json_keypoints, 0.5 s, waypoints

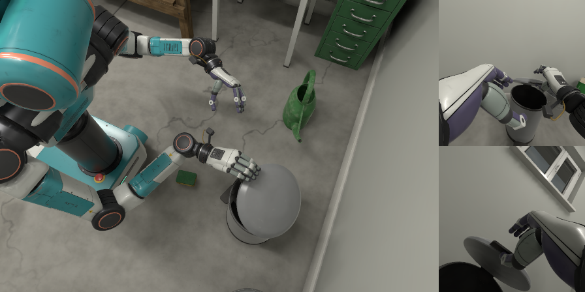R 638 117 512, 85 0 -53, 53 0 85, 49, tips 15 15 122, 21 79 123, 4 79 122, -12 80 120, -28 81 107. L 482 275 546, 29 -73 -62, -95 -16 -26, 77, tips 15 -1 122, 21 -93 122, 4 -94 123, -12 -94 120, -28 -93 103. Camera 673 -177 1307, -18 37 -91, 90 43 0
{"right": {"points": [537.0, 116.9, 576.0, 620.1, 117.3, 482.8, 656.8, 117.4, 541.0], "thumb": [15.5, 15.2, 121.8], "index": [21.1, 78.8, 122.8], "middle": [4.1, 79.4, 122.3], "ring": [-12.4, 79.5, 119.8], "little": [-27.8, 81.2, 106.5]}, "left": {"points": [446.6, 362.7, 620.1, 435.6, 267.0, 533.6, 528.0, 283.0, 558.6], "thumb": [14.7, -1.5, 121.9], "index": [21.3, -93.3, 122.0], "middle": [4.1, -93.7, 123.0], "ring": [-12.4, -94.2, 119.6], "little": [-27.6, -93.4, 102.5]}}

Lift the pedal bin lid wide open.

{"right": {"points": [618.7, 90.1, 661.7, 704.4, 90.6, 571.4, 738.5, 90.7, 628.2], "thumb": [15.3, 18.4, 121.7], "index": [21.1, 79.5, 123.1], "ring": [-12.4, 79.4, 119.8], "little": [-27.8, 80.8, 106.9]}, "left": {"points": [446.7, 304.1, 567.6, 419.2, 244.5, 456.0, 512.9, 235.1, 480.3], "thumb": [14.6, -1.2, 121.8], "index": [21.2, -93.6, 122.3], "middle": [4.0, -93.7, 123.0], "ring": [-12.5, -94.0, 119.6], "little": [-27.8, -92.9, 103.0]}}
